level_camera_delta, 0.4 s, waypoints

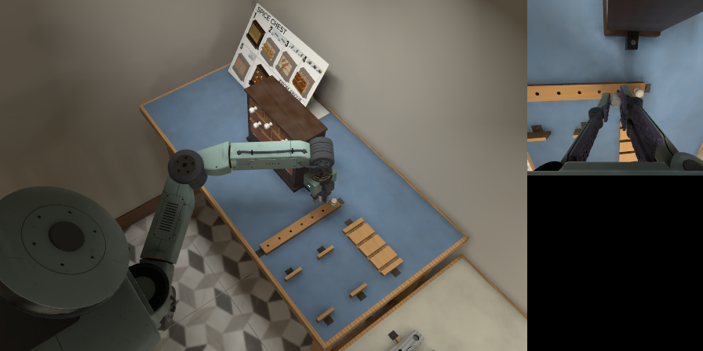R 173 1246 799, 8 100 6, 81 -10 57, 15. Base. Camera 1339, 0 82 58, 100 0 0

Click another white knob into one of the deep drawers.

R407481506531500456485 B500500500
